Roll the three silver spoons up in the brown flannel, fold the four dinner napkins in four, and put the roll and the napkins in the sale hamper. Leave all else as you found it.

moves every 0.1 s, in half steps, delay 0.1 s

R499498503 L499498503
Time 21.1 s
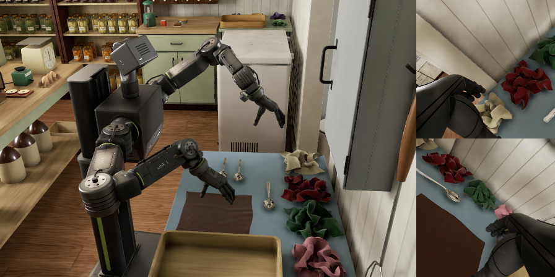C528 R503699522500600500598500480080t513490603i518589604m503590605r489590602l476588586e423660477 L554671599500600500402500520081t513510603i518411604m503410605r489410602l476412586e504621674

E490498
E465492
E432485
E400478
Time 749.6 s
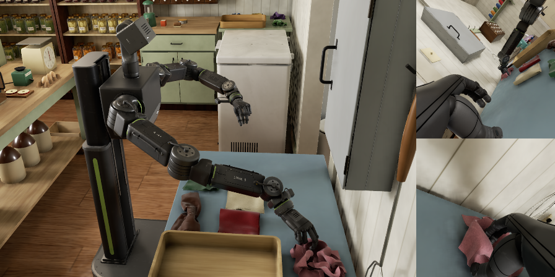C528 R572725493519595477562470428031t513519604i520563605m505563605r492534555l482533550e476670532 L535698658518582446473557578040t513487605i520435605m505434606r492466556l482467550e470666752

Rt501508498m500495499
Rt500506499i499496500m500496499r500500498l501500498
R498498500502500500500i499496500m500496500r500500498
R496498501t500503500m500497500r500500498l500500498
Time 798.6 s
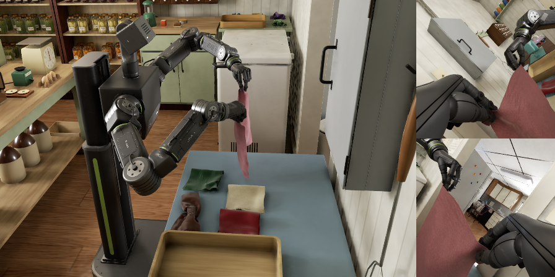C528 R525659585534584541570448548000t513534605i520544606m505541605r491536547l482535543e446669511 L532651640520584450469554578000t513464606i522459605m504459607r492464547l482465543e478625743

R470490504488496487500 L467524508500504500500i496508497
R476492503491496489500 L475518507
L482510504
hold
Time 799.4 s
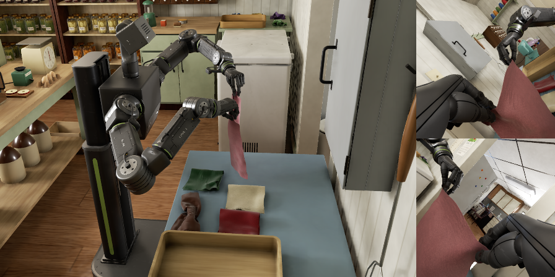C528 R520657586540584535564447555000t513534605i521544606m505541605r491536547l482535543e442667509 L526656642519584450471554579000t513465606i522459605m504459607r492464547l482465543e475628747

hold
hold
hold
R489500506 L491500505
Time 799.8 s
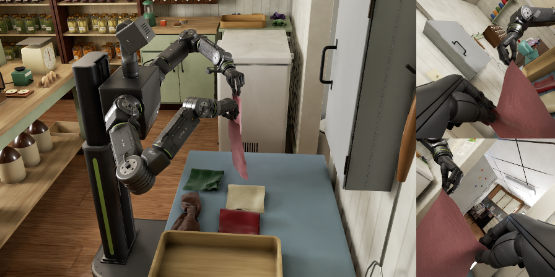C528 R520657586540584535564447555000t513534605i521544606m505541605r491536547l482535543e442667509 L526656642519584450471554579000t513465606i522459605m504459607r492464547l482465543e475628747

R479500511 L481502513
R472504518500500498500 L474504519
R468506520 L469508524
R471510522 L473510524498500500500
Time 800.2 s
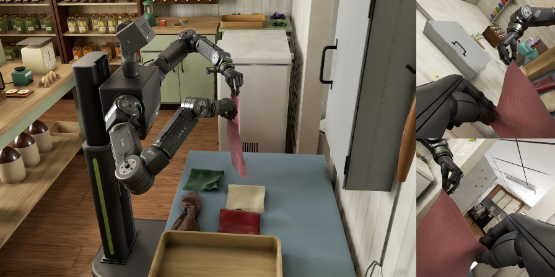C528 R518657587540584535564446555000t513534605i521544606m505541605r491536547l482535543e441666509 L524657643519584450470554579000t513465606i522459605m504459607r492464547l482465543e474628748

R478512519 L479514521
R488516516 L490518517500500500500
R500518512 L500520512
R511524509498500502500 L509524509502500500500
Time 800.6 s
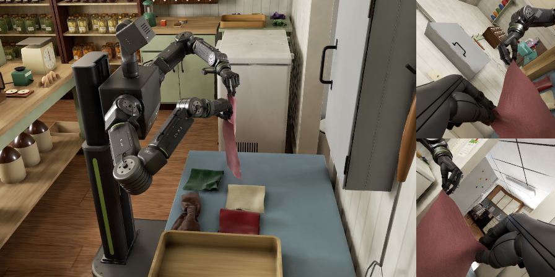C528 R514659590541584535564446555000t513534605i521544606m505541605r491536547l482535543e440667509 L521659646519584449470554579000t513465606i522459605m504459607r492464547l482465543e470632751

R521526505 L519526506504500501500e511504494
R533530502498500502500 L531530502e522504487
R542532499498500502500 L542532499504500501500e532504482
R554534495498500502500 L556534495e541510476
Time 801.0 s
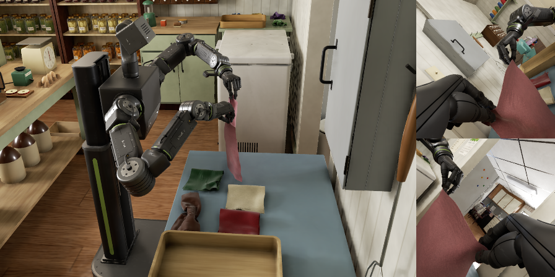C528 R517663591540585535565447555000t513534605i521544606m505541605r491536547l482535543e442669510 L524663647518585450470553579000t513465606i522459605m504459607r492464547l482465543e471633751

R561534492496500503500 L564534494504500499500
R565536491 L566536493
R563534492 L564534494502500500500
R561534492498498500500 L561534492502500500500
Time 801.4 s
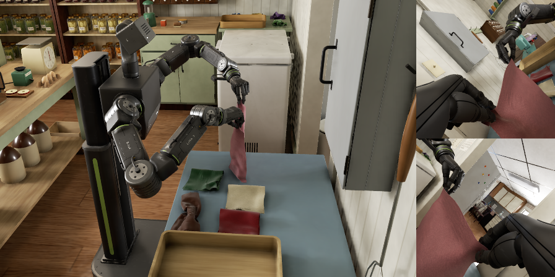C528 R526668590539586534565449556000t513534605i521544606m505541605r491536547l482535543e447673513 L533668646518586452470551580000t513464606i522459605m504459607r492464547l482465543e477635747

R559534492 L559534492
R559534492498498500500 L559536492502500500500
R558536492498498500500 L558536494
R558538492498498502500 L558538494502500500500
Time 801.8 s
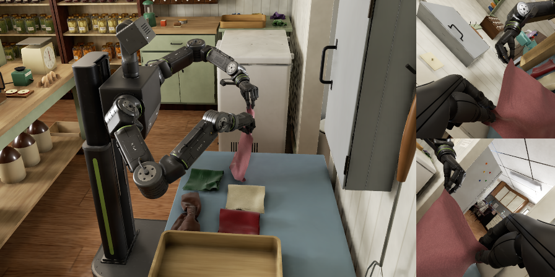C528 R535674589538586533565450557000t513534605i521544606m505541605r491536547l482535543e452677516 L542674645517586453470550581000t513464606i522459605m504459607r492464547l482465543e484639743

R556538493 L556538493502500500500
R556540493498498502500 L556540495e538528465
R554540493 L554540493504500501500e534524465
R554542493496498503500 L554542493e536534463
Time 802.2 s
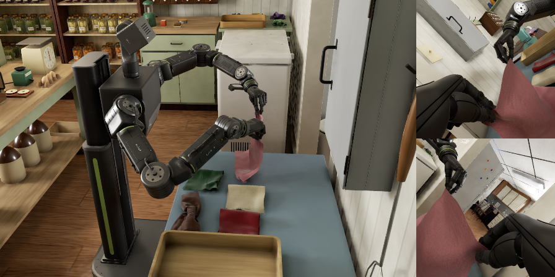C528 R544680588536587533565451558000t513534605i521544606m505542606r491536547l482535543e457679520 L551680644517587454470549582000t513464606i522459605m504459607r492464547l482465543e489644739

R552542493 L552542495e534540463
R550542494 L552542495504502499500e532544464
R550542494498500500500 L550544495
R550542494498500500500 L550544494504502499500
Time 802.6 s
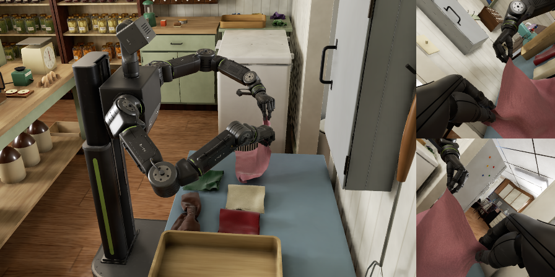C528 R553686587535588532565453559000t513534605i521544606m505542606r491536547l482535543e461682524 L559686643516588455470548583000t513464606i522459605m504459607r492464547l482465543e494649733

R550544494496498503500 L550544494
R552546493 L552546493
R552548493e533504538 L552548495502502502500
R552548493 L552550495e527546442
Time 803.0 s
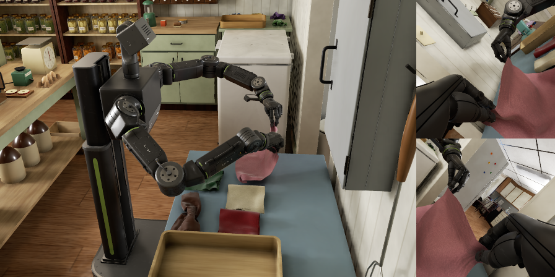C528 R561694586533589532565454561000t513534605i521544606m505542606r491536547l482535543e466684529 L567693642515589456471546584000t513464606i522459605m504459607r492464547l482465543e499655727

R550548494498500500500 L552548495504500499500e524544440
R545546492496500503500 L546546494504500499500e520548441
R542542495 L542540495e519544441
R534534496 L532534496
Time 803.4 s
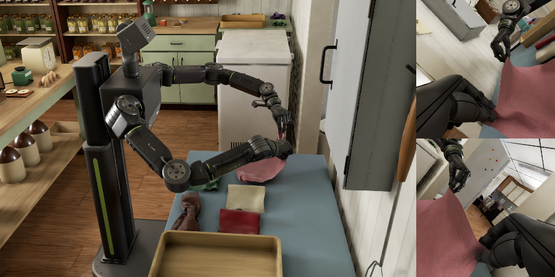C528 R569701585532589531565455561000t513534605i521545606m505542606r491536547l482535543e471685535 L576701641514589457471545585000t513464606i522459605m504459607r492464547l482465543e503662719

R526526497498498500500 L524526499502500500500
R516514498 L514518500
hold
hold
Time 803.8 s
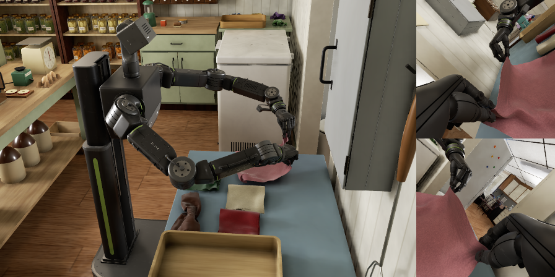C528 R574706585531590530565456562000t513534605i521545606m505542606r491536547l482535543e474685539 L580706640514590458471544585000t513464606i522459605m504459607r492464547l482465543e504666712

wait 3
L498496500
R504494499 L502494502
R510492503502500498500 L509492505
R519486504 L515490508498500498500
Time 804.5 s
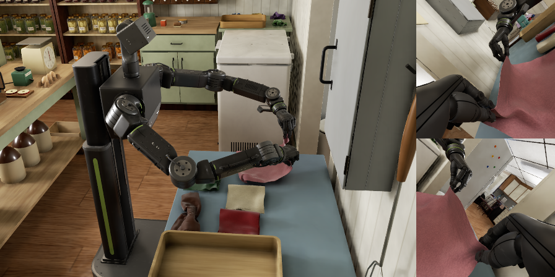C528 R574706585531590530565457562000t513534605i521545606m505542606r491536547l482535542e475685540 L581706640514590459471544585000t513464606i522459605m504459607r492464547l482465543e505666711

R523484507504502497500 L521488509
R527482507 L524486511496500499500
R529480508503502496500 L523484509496500499500
R525482505 L519486510
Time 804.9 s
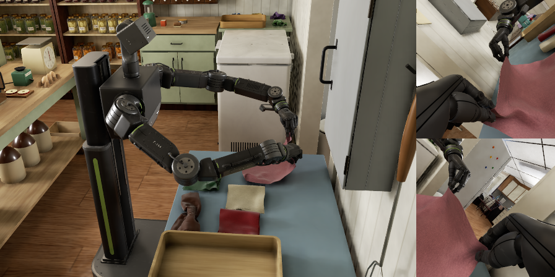C528 R578704586532589531565455561000t513534605i521545606m505542606r491536547l482535543e477684543 L584705641514589457471545585000t513464606i522459605m504459607r492464547l482465543e506666708

R521486505 L515490506498500498500
R512488502 L509492505
hold
hold
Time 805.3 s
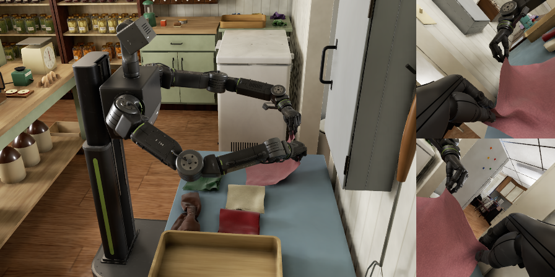C528 R582702586534588532564453561000t513534605i521545606m505542606r491536547l482535543e480682546 L587703642515589456472546584000t513464606i522459605m504459607r492464547l482465543e507666705

hold
hold
R487502492502502500500 L485500496500498498500
R478504483502504498500 L471500492500494498500e485516540
R462508473502506498500 L452504486498490498500e476518564
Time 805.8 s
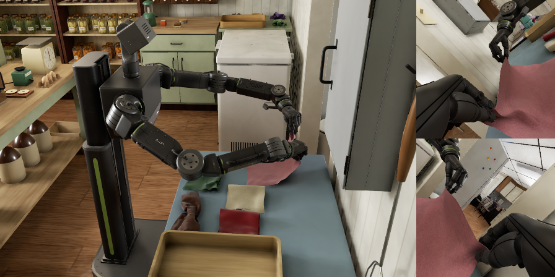C528 R582702587534588532564453560000t513534605i521545606m505542606r491536547l482535543e481682546 L588703642515589456472547584000t513464606i522459605m504459607r492464547l482465543e507666705

R453510468502508498500 L439504482498488498500
R445512467502510498500 L431504483496486499500
R442514471502512498500 L429506485496486499500
R441514481502512498500 L430508491496486499500
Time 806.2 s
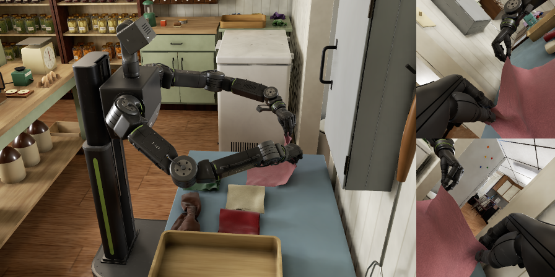C528 R576704582536588531566452557000t513534605i521545606m505542606r491536547l482535542e474685539 L580704640518588456467547582000t513464606i522458606m504459607r492464547l482465543e503668715

R442514489502512498500 L433508495496486499500
R441512498502512498500 L436510500496486499500
R440512502504512497500 L436510502496486499500
R438512504503512496500e445510463 L438512504496486499500
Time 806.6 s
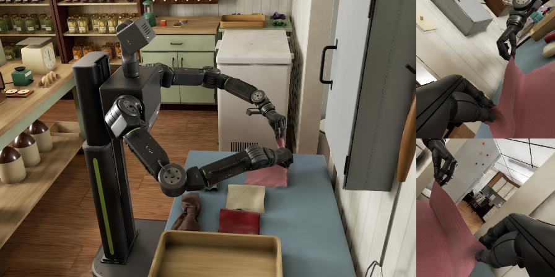C528 R568706580539587529569451552000t513534605i521546606m505542606r491536547l482535542e465689532 L571706638523587456461549578000t513464606i522457606m504459607r492464547l482465543e498666724

R438514504503512496500 L438512504496486499500
R440516504503514496500 L440516502496486497500
R442518504503514496500 L442518502494486497500e501432510
R444520503503514494500 L444520503494486497500
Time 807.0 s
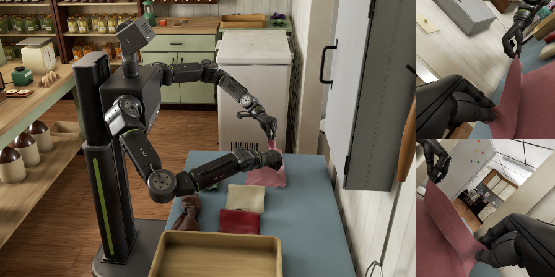C528 R560708580543586528572449547000t513535605i521545606m505542606r491536547l482535542e457691527 L562708639527586456456551574000t513464606i522458606m504459607r492464547l482465543e496660730

R446522503503512494500 L446524505494486497500
R450524505503512494500 L448526507496486497500
R454524504503512494500 L452526506496488497500
R456526504503512494500 L456526506496488499500
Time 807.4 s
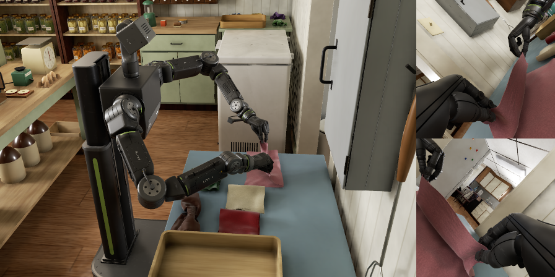C528 R552712581548584526573446541000t513535605i521545606m505541605r491536547l482535542e448695526 L554711639532583456452555568000t513464606i522458606m504459607r492464547l482465543e497651730

R458524503503512496500 L458526503496490499500
R460524503503510496500 L462524503496490497500
R464524503501510496500 L464524503497490496500e497520504
R470520500501508496500 L468520502497492496500e495522507
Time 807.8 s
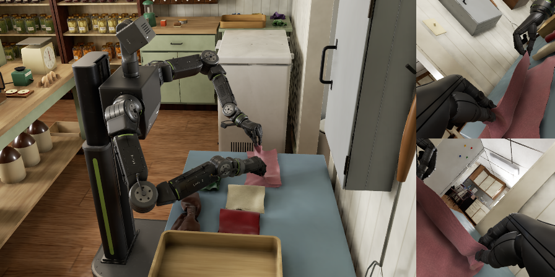C528 R546715581552582524574443535000t513535605i521545606m505541605r491536547l482535542e440701527 L548715640536582456449557564000t513464606i522458606m504459607r492464547l482465543e496650730

R476516499501506496500 L474516501498492498500e493524509
R484510500 L484510502
hold
R496502501500502500500 L496500501
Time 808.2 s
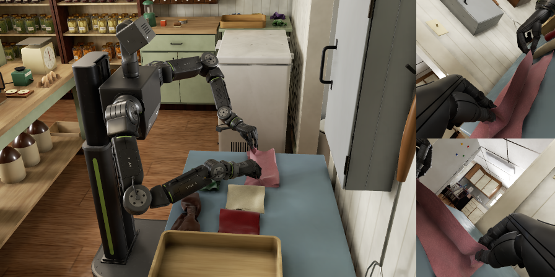C528 R542718581554581523574441532000t513535605i521544606m505541605r491536547l482535542e435705529 L544718640539581456447559561000t513464606i522458606m504459607r492464547l482465543e496654732

hold
hold
hold
R492502501500504500500 L494504501498500498500
